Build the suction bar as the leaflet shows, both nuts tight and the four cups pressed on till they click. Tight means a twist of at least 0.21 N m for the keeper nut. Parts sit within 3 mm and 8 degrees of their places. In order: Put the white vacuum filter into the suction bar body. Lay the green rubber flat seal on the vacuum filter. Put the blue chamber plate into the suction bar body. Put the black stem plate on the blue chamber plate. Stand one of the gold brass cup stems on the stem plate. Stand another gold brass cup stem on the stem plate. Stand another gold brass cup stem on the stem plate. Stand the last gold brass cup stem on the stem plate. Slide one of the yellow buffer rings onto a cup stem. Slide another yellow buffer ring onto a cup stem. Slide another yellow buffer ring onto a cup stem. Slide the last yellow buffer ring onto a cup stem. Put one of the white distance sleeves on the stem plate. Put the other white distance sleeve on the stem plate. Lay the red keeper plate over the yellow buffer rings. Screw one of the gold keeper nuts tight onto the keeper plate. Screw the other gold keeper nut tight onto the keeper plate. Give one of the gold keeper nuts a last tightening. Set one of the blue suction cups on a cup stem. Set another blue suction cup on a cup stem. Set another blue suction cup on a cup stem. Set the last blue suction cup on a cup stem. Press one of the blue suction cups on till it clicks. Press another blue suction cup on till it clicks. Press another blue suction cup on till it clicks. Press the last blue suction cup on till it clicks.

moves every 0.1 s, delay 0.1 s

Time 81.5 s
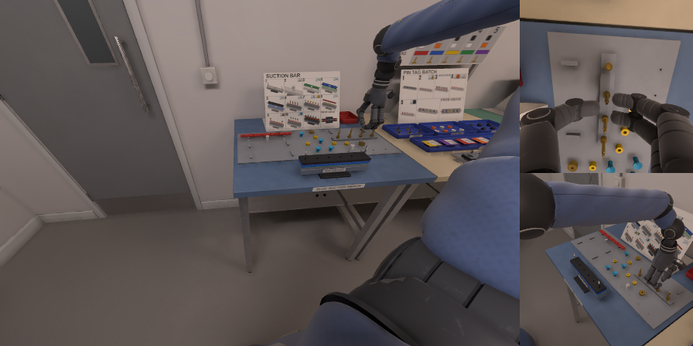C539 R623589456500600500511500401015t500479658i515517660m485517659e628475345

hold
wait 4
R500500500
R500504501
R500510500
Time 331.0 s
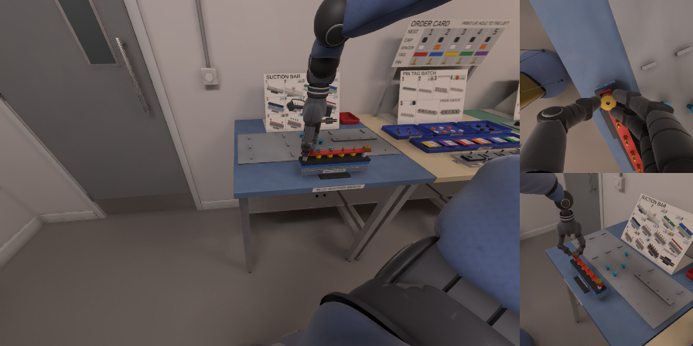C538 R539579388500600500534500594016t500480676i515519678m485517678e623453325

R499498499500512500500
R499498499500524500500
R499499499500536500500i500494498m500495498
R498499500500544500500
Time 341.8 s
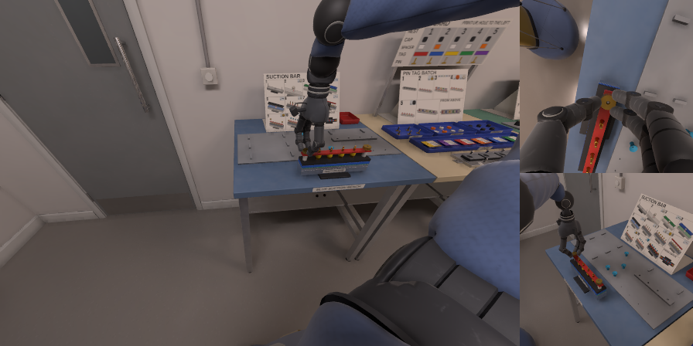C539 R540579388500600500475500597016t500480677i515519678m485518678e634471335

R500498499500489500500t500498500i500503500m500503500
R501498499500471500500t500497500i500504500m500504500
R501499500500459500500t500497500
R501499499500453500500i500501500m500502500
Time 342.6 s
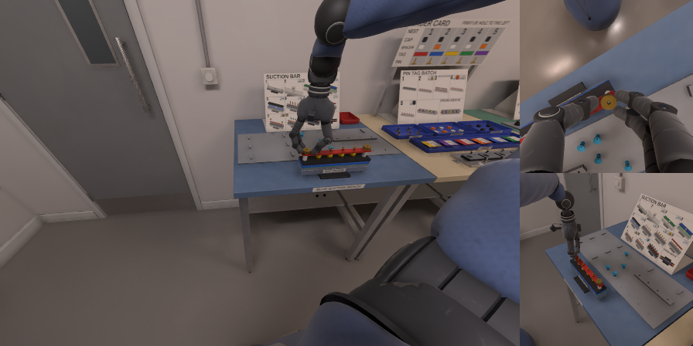C538 R540579389500600500407500536025t500476677i515523678m485523678e631466332

R500498500500453500500
R499498501500452500500
R499498500500452500500
R499499500500453500500e501504503
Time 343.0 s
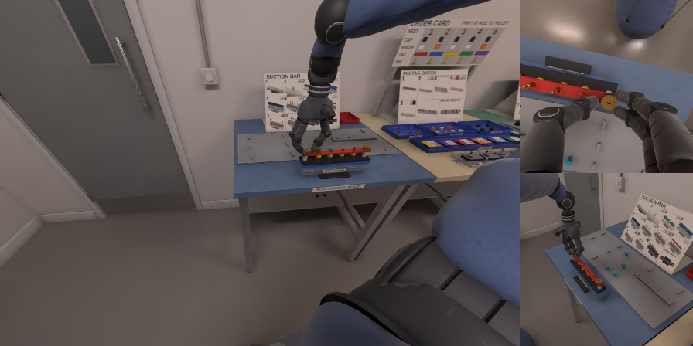C538 R540579390500600500406500466025t500475677i515523678m485523678e630463330

R499499500500454500500
R499499500500454500500
R498497499500453500500
R497498498500453500500
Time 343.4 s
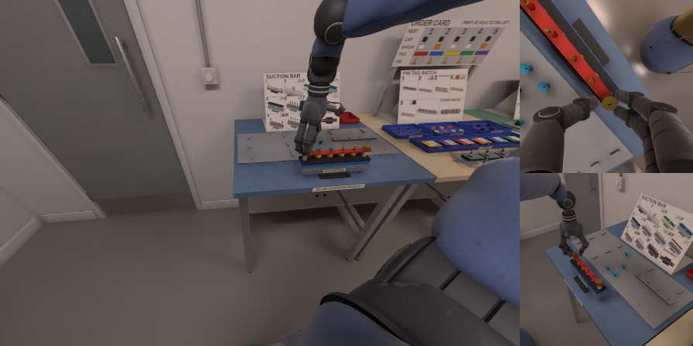C538 R540579390500600500451500413026t500475677i515523678m485523678e629462330

R498498499500453500500e498498500
R498499499500452500500
R498499499500452500500
R498498498500452500500
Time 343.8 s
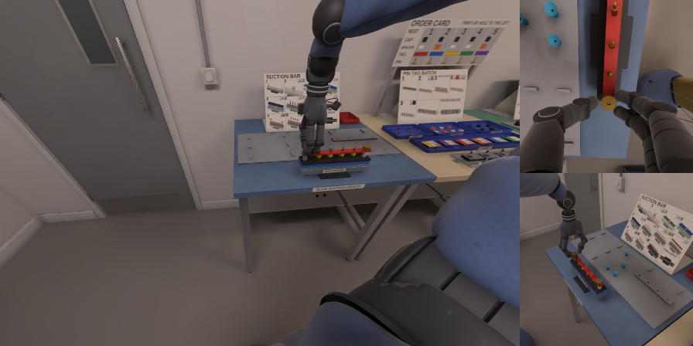C538 R539579390500600500520500402026t500475677i515523678m485523678e626459329

R499498498500452500500
R499498498501453500500
R499498498500453500500
R499499497500452500500
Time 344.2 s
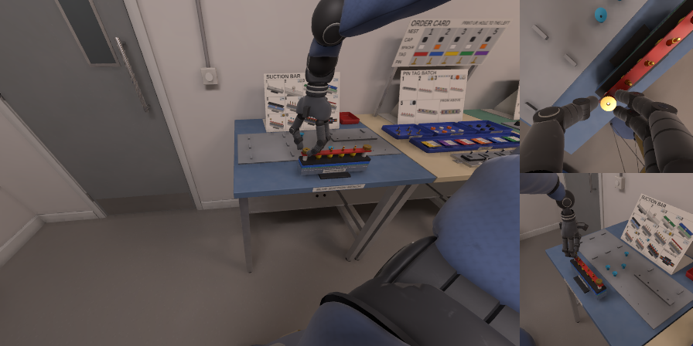C538 R539579390500600500580500439026t500475677i515523678m485523678e624455327

R499499497500452501500
R499498497500453501500
R500498497500453500500
R500498497500452500500
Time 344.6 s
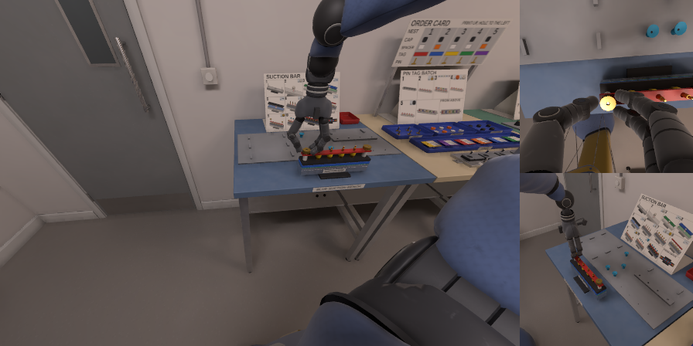C538 R539579389500600500599500516026t500475677i515523678m485523678e621452324

R500498497500452500500t500501500m500499500
R501499497500453500500t500505500i500495500m500495500
R501499497500453500500
R500498498500458500500t500505500i500495500m500495500e504504503
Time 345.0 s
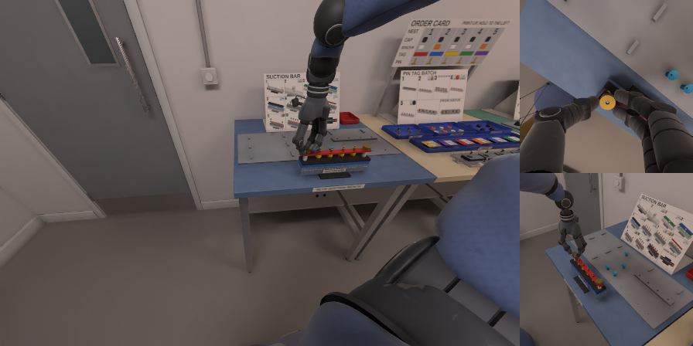C538 R539579389500600500570500571021t500478677i515521678m485521678e619449322

R500498498500466500500t500499500i500501500m500495500e516518512
R500499499500479500500t500501499i500499499m500499499e517520513
R500499499500491500500t500505498i500495498m500497498
R499499499t500510497i500492498m500496498
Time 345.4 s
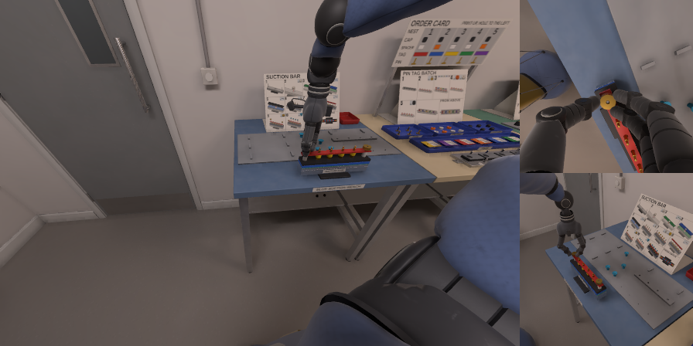C538 R539579388499600500534500594018t500478677i515520678m485517678e623454324

Rt500508497i500494498m500497499
hold
R499498499500507500500t500511496i500492497m500493498
R499498499500518500500t500513495i500490497m500492497
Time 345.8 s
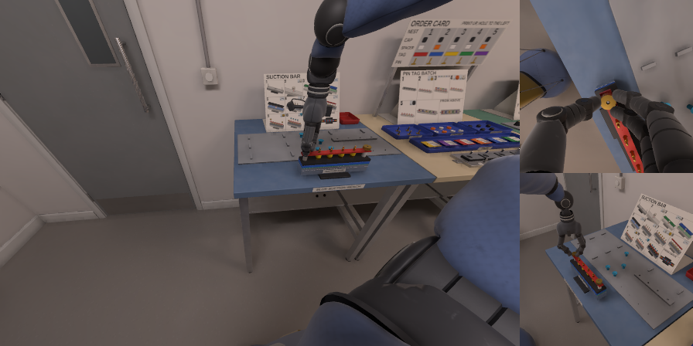C538 R539579388500600500535500594016t500480676i515519678m485518678e624454325

R499498499500530500500
R498498500500540500500t500513495m500491497
R498498500501546500500t500515494i500489496m500490496
R498498500501548500500m500490497
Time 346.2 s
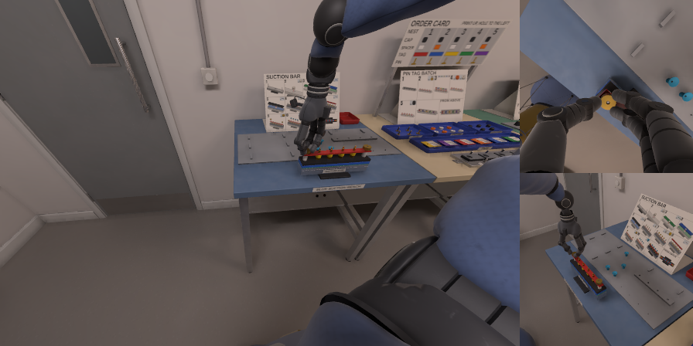C538 R539579389500600500575500566014t500481676i515518678m485517677e624455326

R499499501500549500500
R499498501500549500500e505511509
R499498501500549499500
R500499501500549500500
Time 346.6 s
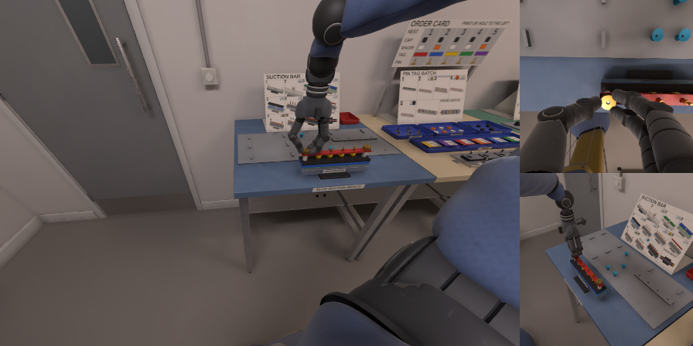C538 R539579389500600500600500498014t500481676i515518678m485517678e626459329

R500499501501549500500
R501498501501549499500
R501499501500549499500
R501499501500549500500
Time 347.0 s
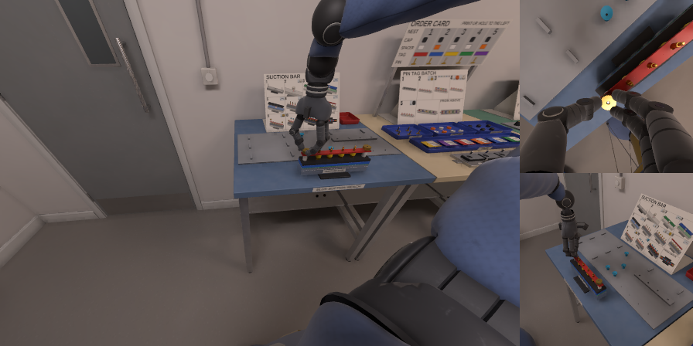C538 R539579390500600500572500431014t500481676i515518678m485517678e628461331

R501498500501549500500
R502499500501549500500
R502499500500549499500e506511506
R502498499500549499500
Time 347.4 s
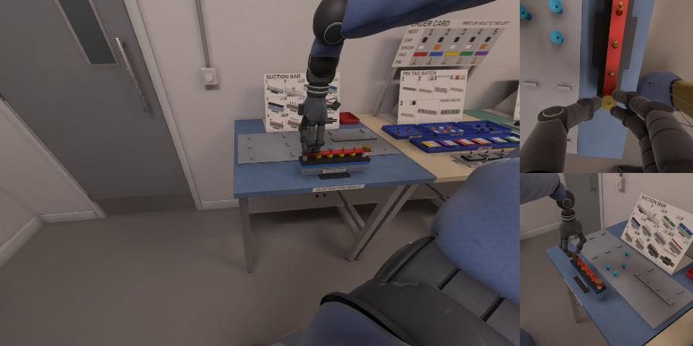C538 R539579390499600500507500400014t500482676i515518678m485518678e630464332

R501499499500549500500t500513495m500488495
R502499499500550500500
R501499499500544500500e501500500
R501499498500535499500e495490494
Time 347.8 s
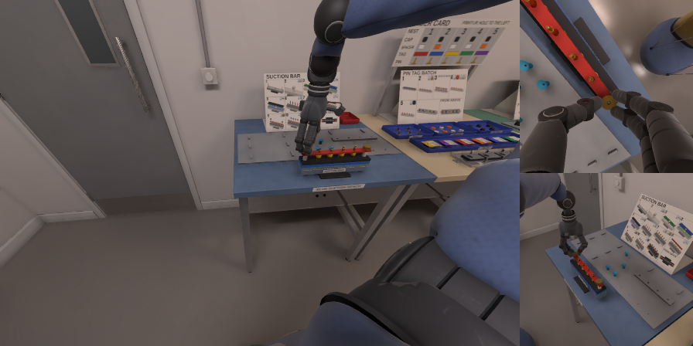C538 R540579390499600500439499421014t500482676i515519678m485518678e632468333

R501498498501529499500
R501498498500527500500
R501499498500526500500
R500499498500526500500
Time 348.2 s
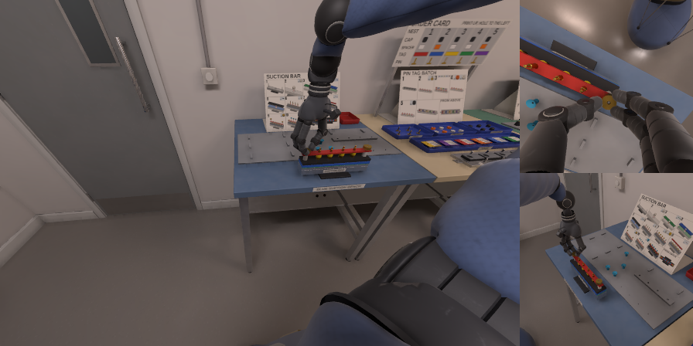C538 R540578390500600500411500455014t500482676i515519678m485518678e631465332

R500498498500526500500
R500498498500526500500
R500499498500527499500
R500499498500527500500
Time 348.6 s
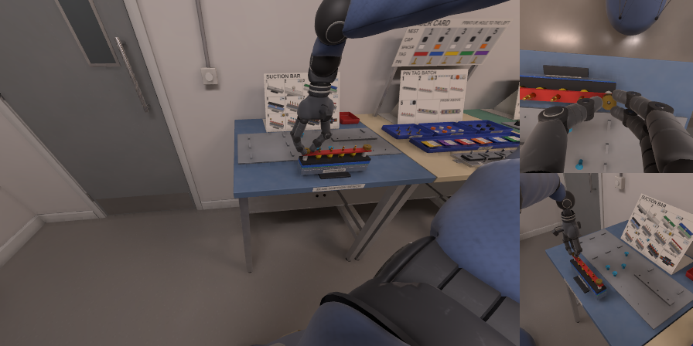C538 R540578389500600500400500493014t500482676i515519678m485518678e632467332

R500498498501523500500
R500498499501515500500
R499498499500500500500
hold
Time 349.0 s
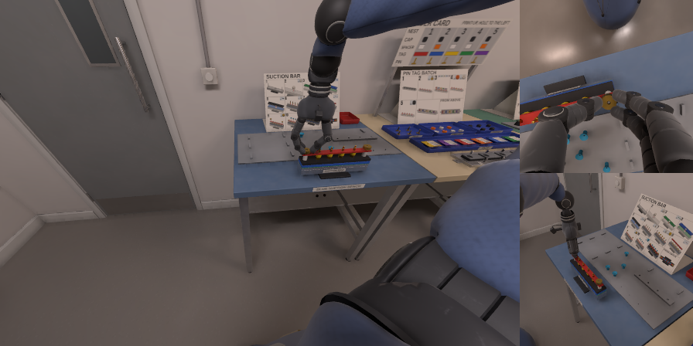C538 R540578389500600500402500520013t500482676i515518678m485518678e633468333

R500499499
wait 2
Rt500511496
Rt500505498i500495498m500494498
Rt500499500i500501500m500501500
Rt500498500i500502500m500502500
R500498499t500497500i500503500m500503500
R499497498t500497500i500503500m500503500
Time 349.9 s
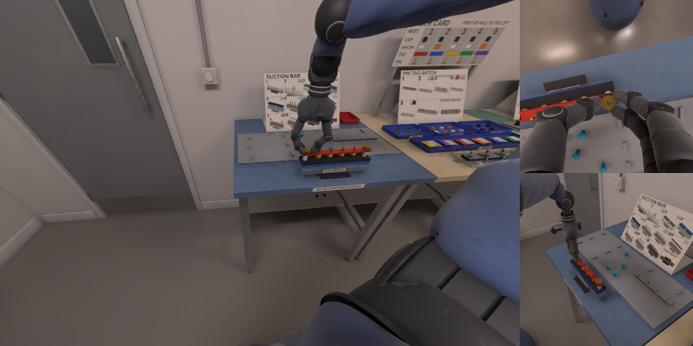C538 R541578389500600500401500516017t500481676i515521678m485520678e633467333

R499496498t500497500m500503500
R499491498
R500486499t500498500
R500482499t500498500e496487489
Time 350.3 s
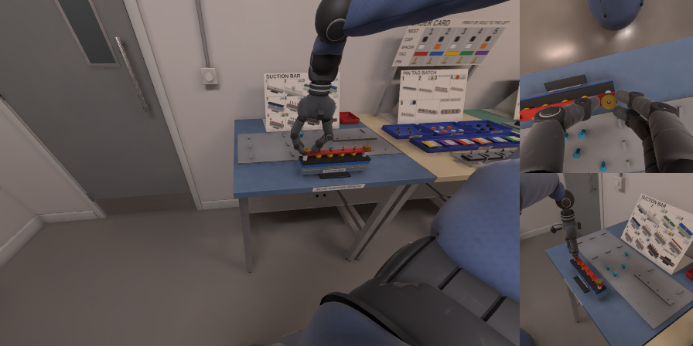C538 R540577389500600500401500516023t500477676i515523678m485523678e632467332

R500482499e491479484
R499488498e493486488
Rt500499501
hold
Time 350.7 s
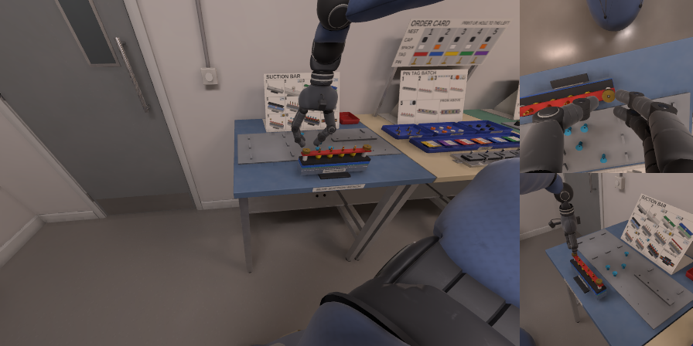C538 R541571389500600500401500516026t500475676i515524678m485523678e630460327

hold
hold
hold
R498498498
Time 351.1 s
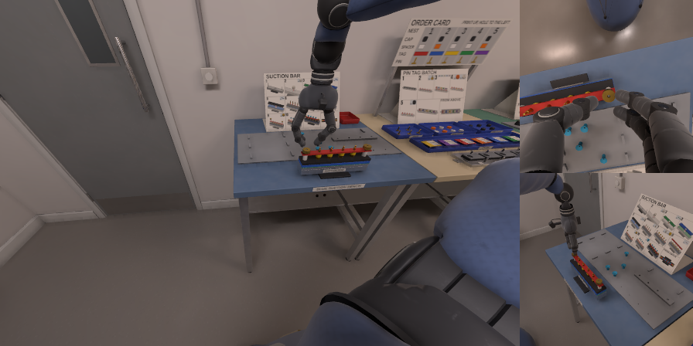C538 R541571389500600500401500516026t500475677i515524678m485523678e629460326

hold
hold
hold
Rt500497501i500504501m500504501
Rt500481505i500520505m500520505
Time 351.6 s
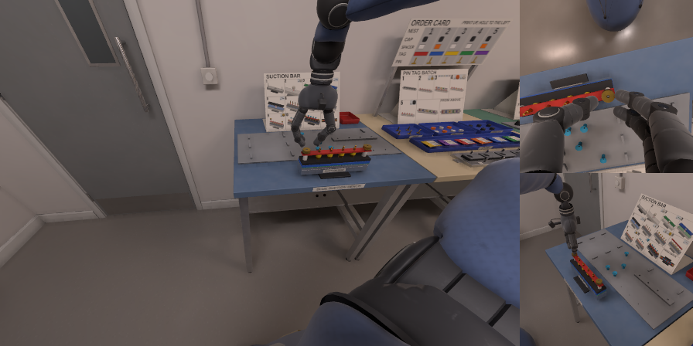C538 R540571389500600500401500516027t500474677i515524678m485524678e629460326

Rt500457505i500540505m500540505
Rt500447501i500556500m500556500
Rt500454495i500543496m500543496
Rt500474494i500528494m500528494
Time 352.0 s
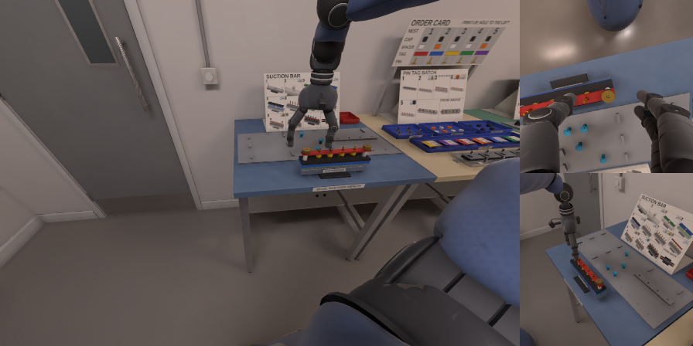C538 R540571389500600500401500516123t500426682i515572683m485572683e629460326

Rt500488496
hold
Rt500498499
R499498498500494500500t500508500i500492500m500492500
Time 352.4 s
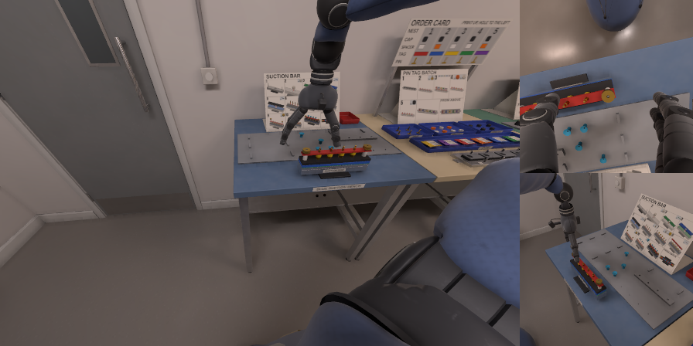C538 R540571389500600500401500516152t500408677i515590678m485590678e629460326

R499497498500483500500t500512500i500488500m500488500
R499496499500475500500t500511499i500489499m500489499
R499496499500473500500t500509499i500490499m500490499
R499497499500473501500t500507500i500489500m500489500
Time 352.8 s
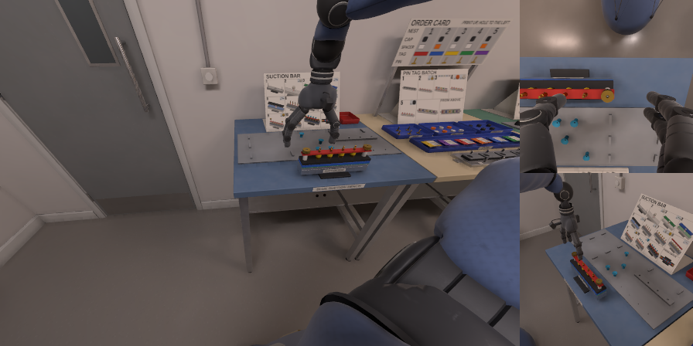C538 R540570389500600500401500488134t500421677i515577678m485577678e628458326

R498500499500474501500t500506500i500488500m500488500
R499502499500474500500t500506500i500488500m500488500
R499502499500475500500t500507500i500489500m500488500
R499502498500475500500t500508500i500488500m500488500
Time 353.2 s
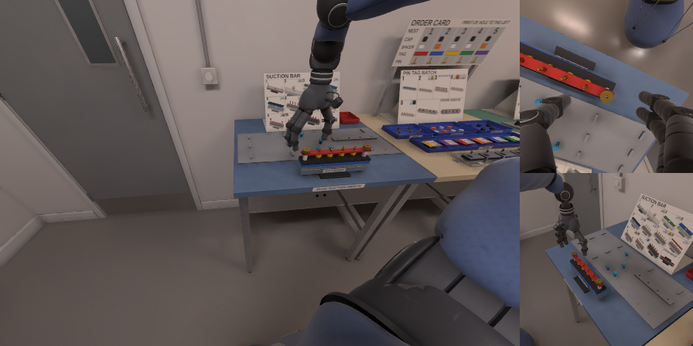C538 R540571389499600499413499451111t500429677i515563678m485562678e627457325

R499502498500474500500t500508500i500488500m500488500
R499502499500474501500t500509500i500488499m500488498
R499501499500474501500t500509500i500488493m500488492
R500501499500473500500t500510500i500488487m500488487
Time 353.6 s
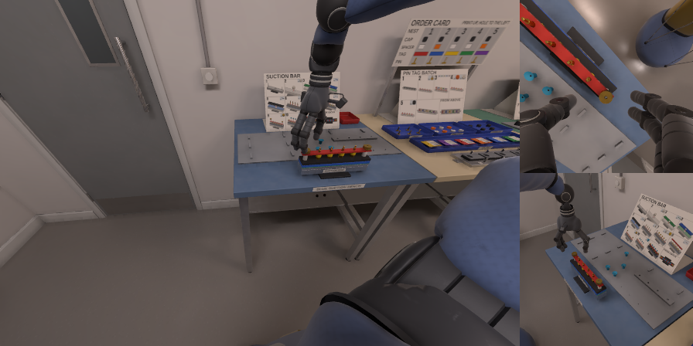C538 R539572389499600499439498421086t500439677i515548677m485547677e627456325

R500501498500473500500t500510500i500488484m500488485
R499502498500473500500t500509498i500489489m500489490
R499502499500473500500t500511490i500490495m500490495e504509510
R499502499499473500500t500512485i500498498m500498498e507514514
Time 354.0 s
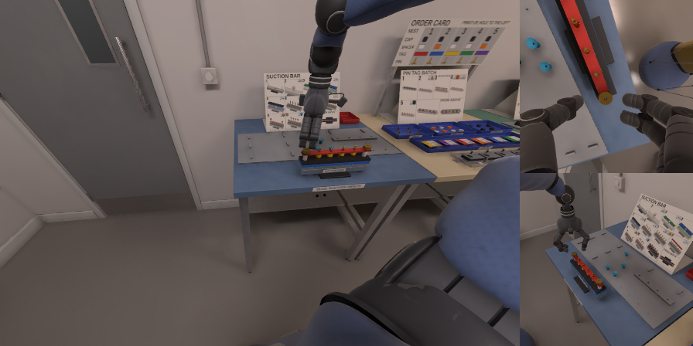C538 R539573389499600498476498403057t500452676i515532661m485531661e625455324

R500503499499474500500t500512485i500496500m500496500
R500502499500474500500t500510491i500497500
R499501498500473500500t500508496m500497500
R499501498500473499500t500506499
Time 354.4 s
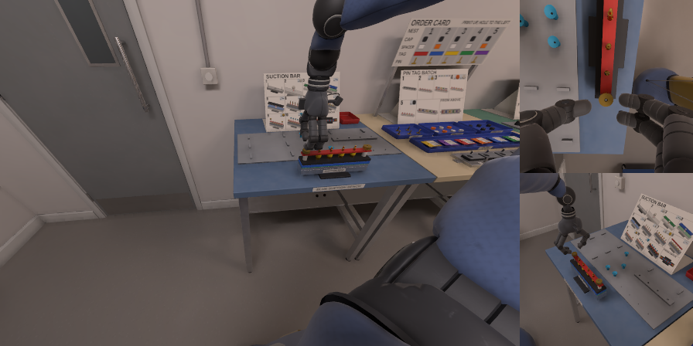C538 R539575389500600497516497401037t500467659i515527660m485527660e625457327

R499501499500473499500t500495503i500498499m500498499
R499502499499473500500t500501500i500496499m500496499e502506507
R500502498499473500500t500503499i500501500m500501500e510516512
R501502499500480500500i500501500m500501500
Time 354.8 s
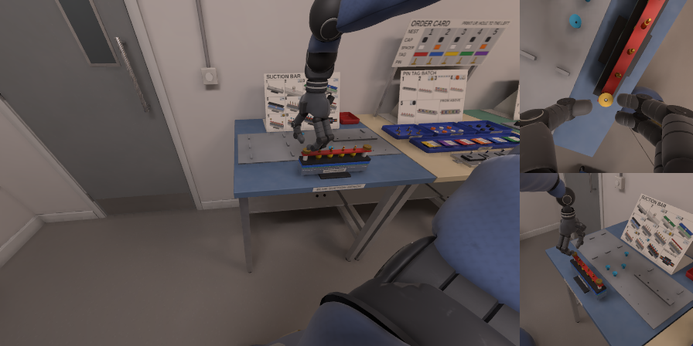C538 R539577389502600497554496416033t500468660i515524660m485524660e623456328

R499499499500491500500
R498498498500498500500t500501500
R499498498
hold
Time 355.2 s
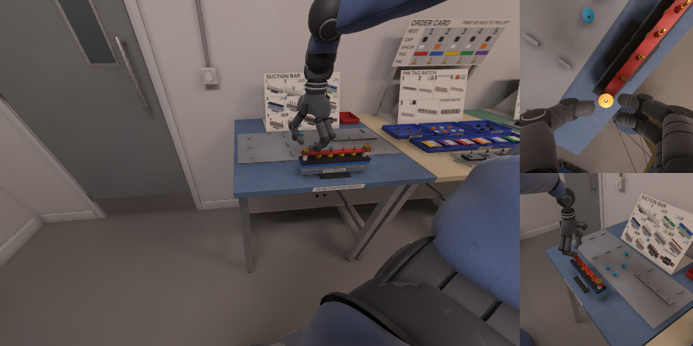C538 R539577389502600497565496424031t500472659i515526660m485526660e624458330

hold
hold
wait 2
R499501499
R499505500
